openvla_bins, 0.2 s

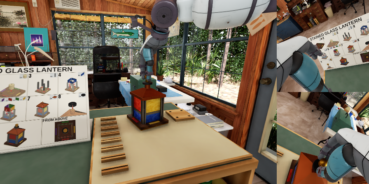R 39 -69 611, -1 97 25, -20 -25 95, 19, tips 22 38 153, 33 77 154, 9 79 154. L -364 -101 241, 0 97 26, 57 21 -79, 119, tips 22 14 152, 30 -130 154, 6 -130 154. Base. Camera 311, 0 -97 -26

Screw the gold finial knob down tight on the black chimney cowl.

128 128 128 129 205 148 9 128 128 128 128 128 128 128 128 128 128 128 128 128 128 128 255 128 128 128 128 128 128 128 128 128 128 128 128
